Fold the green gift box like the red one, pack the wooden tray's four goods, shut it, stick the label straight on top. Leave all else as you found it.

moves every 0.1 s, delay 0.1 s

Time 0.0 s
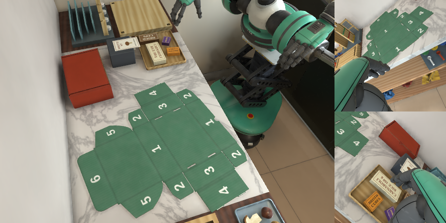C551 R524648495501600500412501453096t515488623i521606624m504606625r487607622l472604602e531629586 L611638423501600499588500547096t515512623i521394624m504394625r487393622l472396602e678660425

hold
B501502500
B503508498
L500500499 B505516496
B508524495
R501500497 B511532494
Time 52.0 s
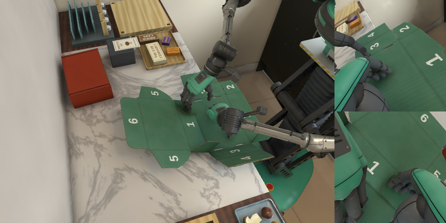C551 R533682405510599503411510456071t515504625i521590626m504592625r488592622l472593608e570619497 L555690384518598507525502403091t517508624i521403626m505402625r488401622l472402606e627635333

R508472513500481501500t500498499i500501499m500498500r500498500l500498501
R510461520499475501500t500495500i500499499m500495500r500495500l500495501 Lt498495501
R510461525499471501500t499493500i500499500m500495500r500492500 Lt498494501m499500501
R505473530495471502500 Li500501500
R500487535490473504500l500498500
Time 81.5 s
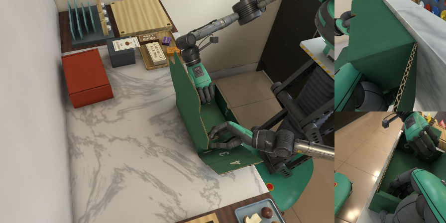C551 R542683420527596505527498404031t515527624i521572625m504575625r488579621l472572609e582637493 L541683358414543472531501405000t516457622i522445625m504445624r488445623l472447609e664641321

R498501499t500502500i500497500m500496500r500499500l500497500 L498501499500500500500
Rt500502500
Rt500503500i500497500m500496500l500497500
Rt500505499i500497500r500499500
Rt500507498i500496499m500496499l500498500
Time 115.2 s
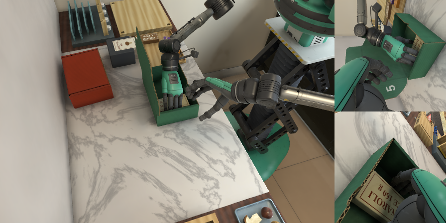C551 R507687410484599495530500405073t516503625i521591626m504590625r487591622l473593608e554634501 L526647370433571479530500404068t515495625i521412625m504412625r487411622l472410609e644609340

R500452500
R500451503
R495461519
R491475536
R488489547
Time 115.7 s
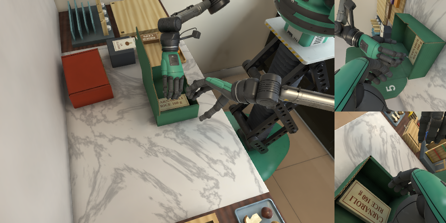C551 R505664415483598495530500405073t516503625i521591626m504591625r487591622l473593608e549630509 L526647370433571479529500404068t515495625i521412625m504412625r487411622l472410609e644609340

R487496552e500500539
R487499553
R487498553
R487499552
R486498552t499502500i500498500m500498500r500498500l500498501
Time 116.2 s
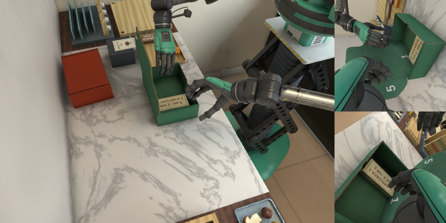C551 R498662443483598495530500405073t516503625i521591626m504591625r487591622l473593608e550630529 L526647370433571479529500404068t515495625i521412625m504412625r487411622l472410609e644609340

R487500552t500504500i500499500m500499500
R487502553t500502500i500499500m500499500
R487505552t500503500i500499500m500499500
R487508552t500499500
R486510551
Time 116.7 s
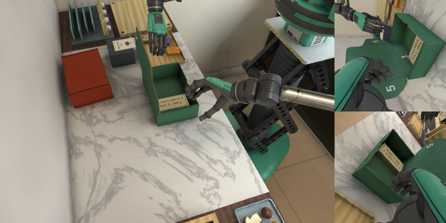C551 R490663471483598495530500405068t515506625i521589626m504589625r487589622l472591609e554628544 L526647370433571479529500404068t515495625i521412625m504412625r487411622l472410609e644609340

R486511551
R487510551
R487510552
R487510552500499499500
R487510550
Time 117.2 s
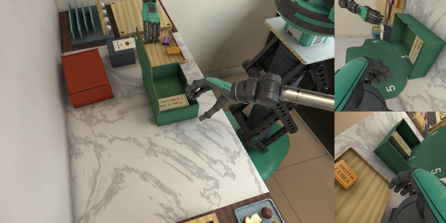C551 R482669499483598494530500405069t515505625i521589626m504589625r487589622l472591609e557625551 L526647370433571479530500404068t515495625i521412625m504412625r487411622l472410609e644609340

R489509544
R491506536
R495503521
R498501507
hold
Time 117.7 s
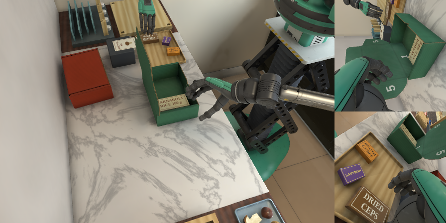C551 R477672517484599494531499405069t515505625i521589626m504589625r487589622l472591609e555622552 L526647370433571479530500404068t515495625i521412625m504412625r487411622l472410609e644609340

hold
R502512496500504500500t500498500i500502500m500502500r500502500l500502499
R504524495500506500500
R504525496500505500500
R502519497
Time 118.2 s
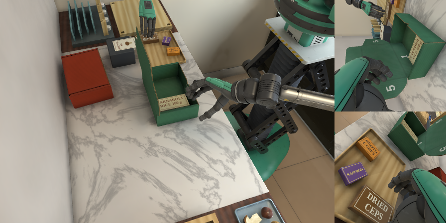C551 R478679516484599495526500403072t515503625i521590626m504590625r487591622l473590609e557626552 L526647370433571479530500404068t515495625i521412625m504412625r487411622l472410609e644609340

R501515497
R502512496
R502507493
R502504492
R501506495
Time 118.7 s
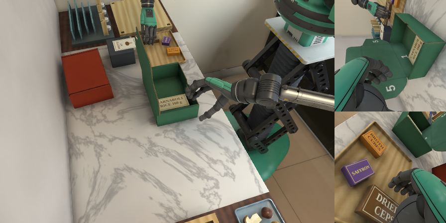C551 R479685513484599495524499403073t515503625i521591626m504590625r487591622l473590609e558628550 L526647370433571479530500404068t515495625i521412625m504412625r487411622l472410609e644609340

R501508498
R500505499
hold
R500500500
Rt500502500i500498500m500497500r500498500l499498500
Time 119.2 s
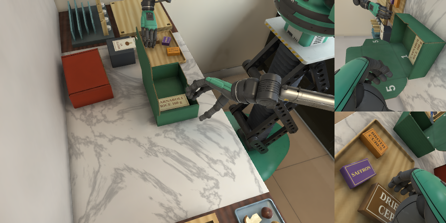C551 R479688512484599495524500403073t515503625i521591626m504590625r487591622l473590609e558629549 L526647370433571479530500404068t515495625i521412625m504412625r487411622l472410609e644609340

Rt500504500i500496500m500495500r500496500l499496500
Rt500504500i500496500m500495500l499497500
Rt500504500i500495500m500495500r500496500l499501499
Rt500504500i500495500m500495500r500495500l499503498
Rt500504500i500495500m500495500l499503498
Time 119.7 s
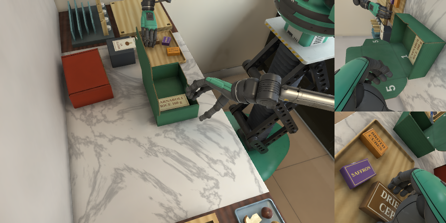C551 R479688512484599495524499403061t515508625i521586625m504583625r487585622l473582611e558629549 L526647370433571479530500404068t515495625i521412625m504412625r487411622l472410609e644609340

Rt500504500i500495500m500495500r500495500l499508498
Rt500504500i500495500m500495500r500495500
Rt500504500i500495500m500495500r500495500
Rt500499500i500495500m500499500r500495500
Rt500499500i500495500r500494500
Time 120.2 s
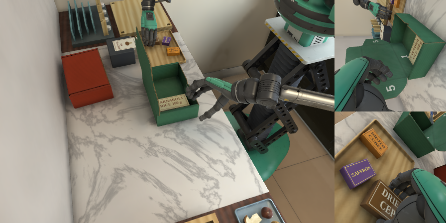C551 R479688512484599495524499403053t515511625i521580625m504578626r487578622l472590609e558629549 L526647370433571479530500404068t515495625i521412625m504412625r487411622l472410609e644609340

Ri500495500m500501500r500494500
Ri500495500r500499500
Ri500495500
Rt500504500i500499500m500498500r500498499
Rt500509499i500497499m500497499
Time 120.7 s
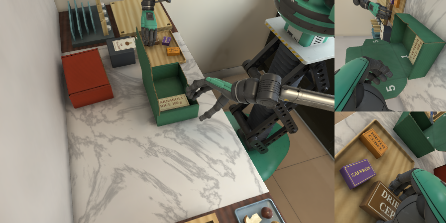C551 R479688512484599495524499403053t516509625i520576626m504578626r487575622l472590609e558629549 L526647370433571479530500404068t515495625i521412625m504412625r487411622l472410609e644609340

Rt500513499i500495499m500496499
Ri500494499
Rt499512499i500492499m500497500r501498500
hold
hold
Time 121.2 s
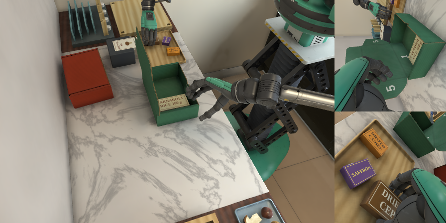C551 R479688512484599495524499403050t516511624i520577625m504576625r487575622l472590609e558629549 L526647370433571479530500404068t515495625i521412625m504412625r487411622l472410609e644609340

R500484500t500512499e501493508
R500467500
R500458496
R503460489
R507470473
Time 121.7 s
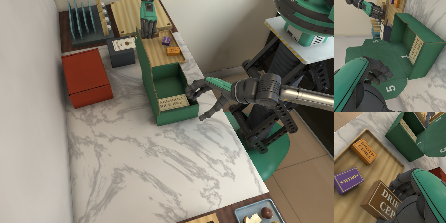C551 R480672510483599496524500403050t516511624i521576625m504576625r488575622l472590609e558624554 L526647370433571479530500404068t515495625i521412625m504412625r487411622l472410609e644609340

R511481459500499500500
R514490450
R515493448500499500500
R516494448500498500500
R515493448
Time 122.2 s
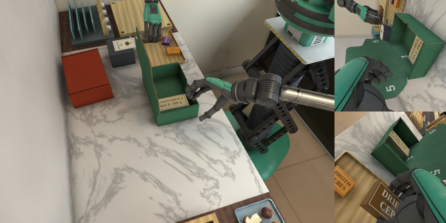C551 R487666485484599496527500404050t515511624i521576625m504576625r488575622l472590609e557628549 L526647370433571479530500404068t515495625i521412625m504412625r487411622l472410609e644609340

R515493448499498500500
R514493448
R512496448500499501500
R509499447500499501500
R507501446
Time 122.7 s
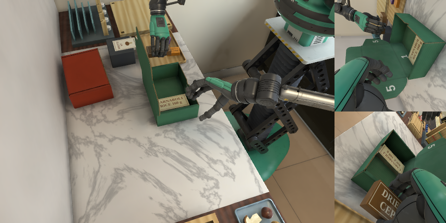C551 R495664456483598495529500404050t515511624i521576625m504576625r488575622l472590609e553631535 L526647370433571479530500404068t515495625i521412625m504412625r487411622l472410609e644609340

R505503447e489499465
R505506448500499500500
R504512453
R503529470
R501543489
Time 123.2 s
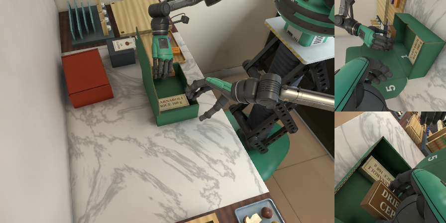C551 R497670431484599496530501405050t515511624i521576625m504576625r488575622l472590609e550631517 L526647370433571479530500404068t515495625i521412625m504412625r487411622l472410609e644609340

R501542499
R500532502
R500524501
R500519500t501509499i500494499
R500510500t500503500i500498500m500499500r500499500
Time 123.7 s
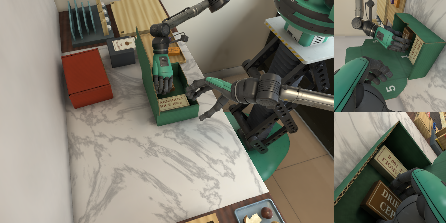C551 R498687431484599495530500405050t516511624i521576625m504576625r488575622l472590609e553635514 L526647370433571479530500404068t515495625i521412625m504412625r487411622l472410609e644609340

Rt500499500i500501500m500501500r500501500
R500500501i500502500m500502500r500502500l500501499
Rt500499500i500502500m500503500r500503500l500502499
Rt500498500i500503500m500503500r500503500l500504499
Rt500495500i500508500m500507500r500507500l499507498
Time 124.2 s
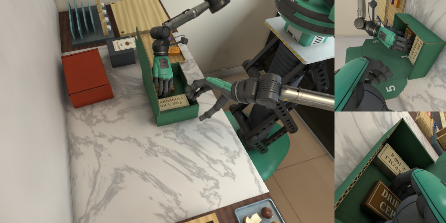C551 R498688431484599495530500405055t516509624i521578625m504579625r488578622l473590609e553636515 L526647370433571479530500404068t515495625i521412625m504412625r487411622l472410609e644609340

Rt499494500i500512500m500509500r500511500l499507497
Rt499497500i500511500l500503499
Rt500501500i501508500l500501500
Rt500502500l500499500
Rl500498501
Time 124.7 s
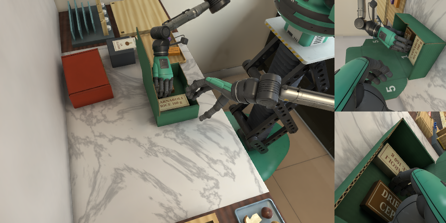C551 R498688431484599495530500405070t515505624i521592625m504588625r488588622l472594608e553636515 L526647370433571479530500404068t515495625i521412625m504412625r487411622l472410609e644609340

Ri500500499l500498501
Ri500498500l500499500
Ri500497500
R500496500i500496500l500499500
R500481500
R500464500i500498500
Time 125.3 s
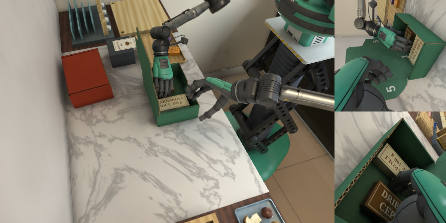C551 R498687431484599495530500405067t515506624i521589625m504588625r488588622l473590608e553635515 L526647370433571479530500404068t515495625i521412625m504412625r487411622l472410609e644609340

R500452500
R500449503
R497459519
R494475537
R492487549
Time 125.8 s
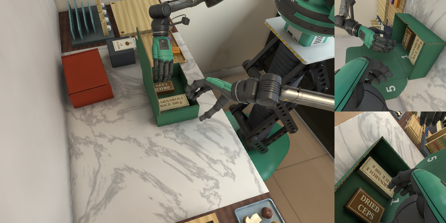C551 R497664436483598495530500405067t515506624i521588625m504588625r488588622l473590609e550630523 L526647370433571479530500404068t515495625i521412625m504412625r487411622l472410609e644609340

R492494554t500502500i500498500m500498500r500498500l500498501
R496500555500501499500t500505500i500496500m500499500e510497540
R502504554500502499500t500502500i500498500m500498500
R512510551500505500500
R520515548500507500500
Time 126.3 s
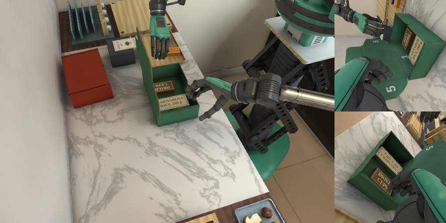C551 R495663465483598495527500404062t515509624i521585625m504586625r488587622l473588609e557630545 L526647370433571479529500404068t515495625i521412625m504412625r487411622l472410609e644609340

R525517547500508500500i500501500
R525517545500508499500
R522516539501507499500
R518513531501506500500
R510507517
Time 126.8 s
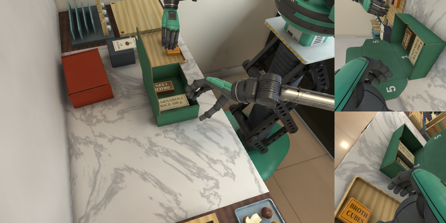C551 R507672489483598498514500401062t515508624i521586625m504586625r488587622l473588609e574626567 L526647370433571479529500404068t515495625i521412625m504412625r487411622l472410609e644609340

R503502505
R500500500500500499500
hold
R500502501
R501512502
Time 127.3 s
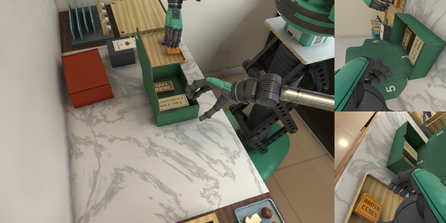C551 R508673491483599498512500401062t515508624i521586625m504586625r488587622l473588609e575626568 L526647370433571479530500404068t515495625i521412625m504412625r487411622l472410609e644609340

R503522502
R503525502500499500500
R501523501
R500521500
R500518500
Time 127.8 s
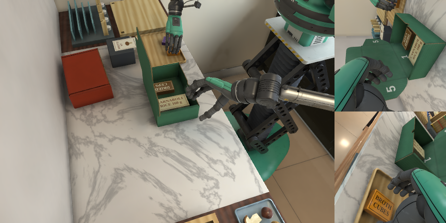C551 R509684492483599498512500401062t515508624i521586625m504586625r488587622l473588609e577629567 L526647370433571479530500404068t515495625i521412625m504412625r487411622l472410609e644609340

R501510500
hold
hold
Rt500503500i500496500m500497500r500498500l500499500
Rt500505500i500494500m500495500r500496500l500497500
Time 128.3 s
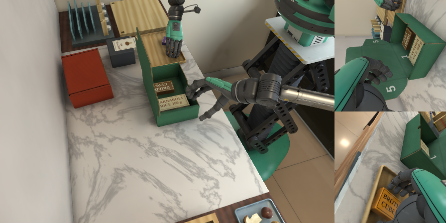C551 R509688492483599498512500401061t515509624i521585625m504585626r488586622l473588610e577630566 L526647370433571479530500404068t515495625i521412625m504412625r487411622l472410609e644609340

Rt500505500m500495500r500495500l500497500 L500500500
Rt500505500i500494500m500495500r500495500l500497500
Rt500504500i500495500m500495500r500495500l500497500
Rt500504500i500495500m500495500r500495500l500497500
Rt500504500i500495500m500494500r500495500l500497500
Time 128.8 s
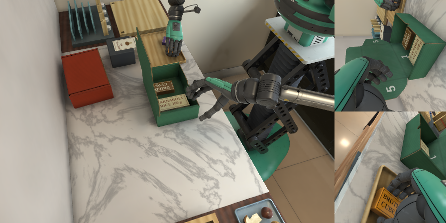C551 R509688492483599498512500401046t515516624i521577625m504577626r488578622l473582610e577630566 L526647370433571479530500404068t515495625i521412625m504412625r487411622l472410609e644609340

Rt500504500m500494500r500494500l500497500
Rt500504500i500496500m500494500r500494500l500497500
Rt500499500i500496500m500500499r500494500l500497500
Ri500496500r500494500l500497500
Rt499503499i500501500m500498499r500499499l500495500
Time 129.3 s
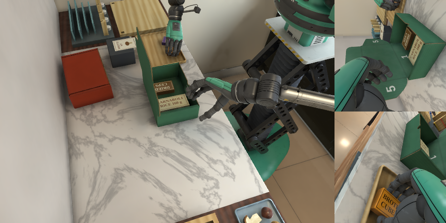C551 R509688492483599498512500401042t516516625i521572625m504573625r488570622l473577610e577630566 L526647370433571479530500404068t515495625i521412625m504412625r487411622l472410609e644609340

Rt500509499i500499500m500496500r500498499l500492500
Rt500513498i500497499m500495499r500497499
Rt500513498i500495499r500497499
Ri500494499m501496499
Rm501496499
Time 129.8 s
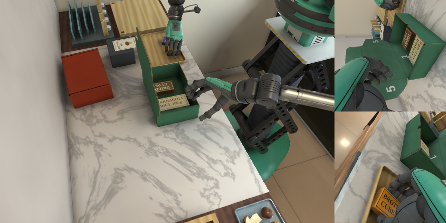C551 R509688492483599498512500401038t516518624i521572625m504571625r487570622l473570610e577630566 L526647370433571479530500404068t515495625i521412625m504412625r487411622l472410609e644609340

hold
hold
R500484500
R499468500
R498459497
R496460491
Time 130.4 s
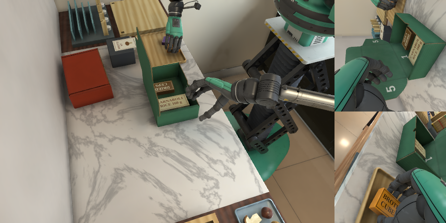C551 R509679492483599498512500401038t516518624i521572625m504571625r487570621l473569610e575627568 L526647370433571479530500404068t515495625i521412625m504412625r487411622l472410609e644609340

R489468477500498500500
R483478463500495500500
R479485455500493500500
R478488452500493500500
R480491451500494500500
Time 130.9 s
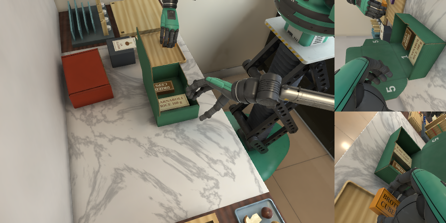C551 R501666475483599497520500402038t516518624i521572625m504571625r487570621l473569610e561630551 L526647370433571479530500404068t515495625i521412625m504412625r487411622l472410609e644609340

R485492450500495500500
R495495449
R503499448500498501500
R507502447
R508501447
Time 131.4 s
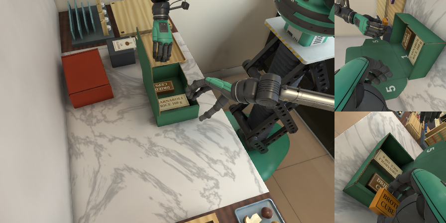C551 R498663447484599496527501404038t516518624i521572625m504571625r487570621l473569610e551631529 L526647370433571479530500404068t515495625i521412625m504412625r487411622l472410609e644609340

R509501448499499501500
R509501448
R509502447
R509504449500499500500
R507516460
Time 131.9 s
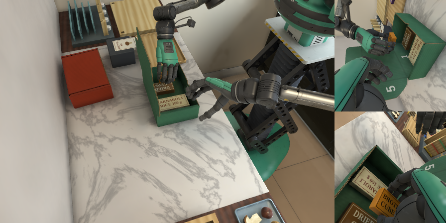C551 R503665419484599496528500404038t516518624i521572625m504571625r487570621l473569610e549629507 L526647370433571479530500404068t515495625i521412625m504412625r487411622l472410609e644609340

R505528473
R502532488
R500529498499500501500
R500523501t498511498m500495499r501498500
R501518501t499509499i500496499m500496499r501499500
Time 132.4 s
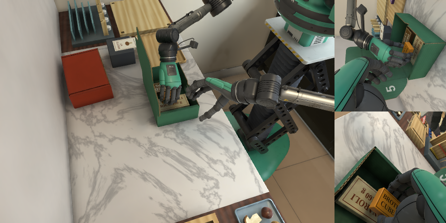C551 R505678409483599495529500404038t516518624i521572625m504571625r487570621l473569610e552632500 L526647370433571479530500404068t515495625i521412625m504412625r487411622l472410609e644609340

R500510500t500503500i500499500m500499500r500499500
Rt501500500i500501500m500501500r499500500l500501500
Rt500499500i500502500m500502500r499501500l500502500
Rt500499500i500502500m500502500r500502500l500503500
Rt500498500i500502500m500503500r500503500l500503500
